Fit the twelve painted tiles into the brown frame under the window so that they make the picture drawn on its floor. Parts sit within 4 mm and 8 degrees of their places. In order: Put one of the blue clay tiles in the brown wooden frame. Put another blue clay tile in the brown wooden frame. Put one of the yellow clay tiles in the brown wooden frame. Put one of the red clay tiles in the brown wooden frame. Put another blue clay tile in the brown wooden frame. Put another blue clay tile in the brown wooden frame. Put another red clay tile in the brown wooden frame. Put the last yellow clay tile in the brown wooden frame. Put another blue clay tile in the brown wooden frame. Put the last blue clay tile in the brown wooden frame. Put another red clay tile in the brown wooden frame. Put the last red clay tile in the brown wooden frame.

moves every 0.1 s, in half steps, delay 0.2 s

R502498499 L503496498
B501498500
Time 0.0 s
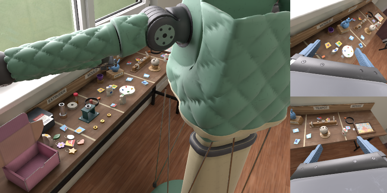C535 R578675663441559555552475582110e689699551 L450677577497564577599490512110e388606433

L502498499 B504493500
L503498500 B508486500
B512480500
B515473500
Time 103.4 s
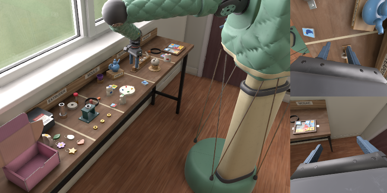C535 R663675771441559555552475582110e774699660 L485713641498600499434500575051e472585537

L438524411500476500500
L440524415502478499500e510468477
L441522419502482499500e510476480
L447520430502484499500
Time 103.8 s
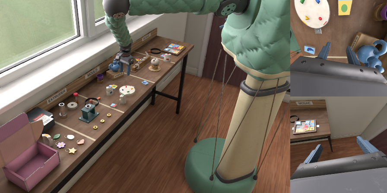C535 R663675771441559555552475582110e774699660 L471718622499600498421500562051e475575531

L460520440502486499500
L469516453503490500500
L480510470501494502500
L491506484500496500500
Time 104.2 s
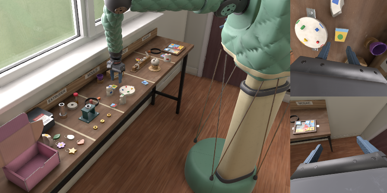C535 R663675771441559555552475582110e774699660 L460723608500600499415500552051e476571529

L498502491
hold
hold
hold
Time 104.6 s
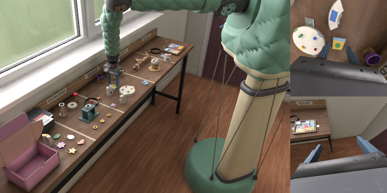C535 R663675772441559555552475582110e774699660 L458725605500600500414500550051e476571529

hold
hold
L506496501
hold
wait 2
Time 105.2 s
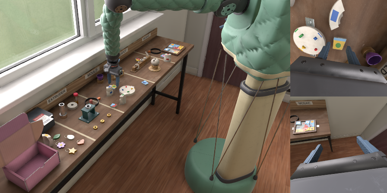C535 R663675771441559555552475582110e774699660 L458725605500600500414500550051e476571529

L502508499
L502518499
L502520499
L502514499
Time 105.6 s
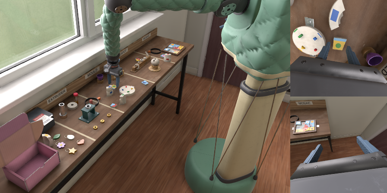C535 R663675771441559555552475582110e774699660 L458727605500600500414500550051e476571529

L502508499
hold
hold
L503496500501500502484
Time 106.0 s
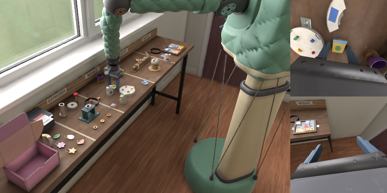C535 R663675771441559555552475582110e774699660 L458730605500600500414500550051e475574530

hold
hold
hold
hold
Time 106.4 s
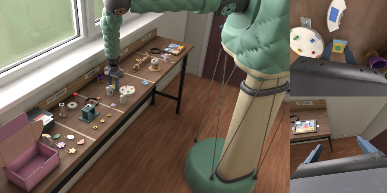C535 R663675771441559555552475582110e774699660 L458730605500600500414500550039e475574530

L502498499498500501494
hold
L502498499500500500500
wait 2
L504492499
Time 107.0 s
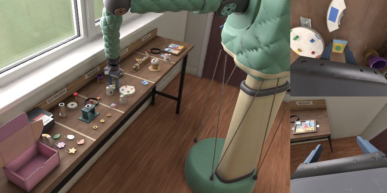C535 R663675771441559555552475582110e774699660 L458730605500600500414500550038e475574530

L504484502
L508476514500504500500
L516470528498508501500
L528466544498512501500
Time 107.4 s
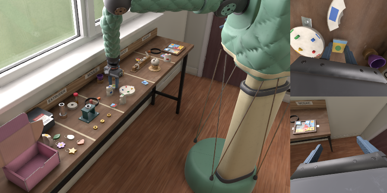C535 R663675771441559555552475582110e774699660 L459728606500600500414500551038e475573530

L538464557498514501500
L549464565497516500500
L556464571497520502500
L562464576498522501500
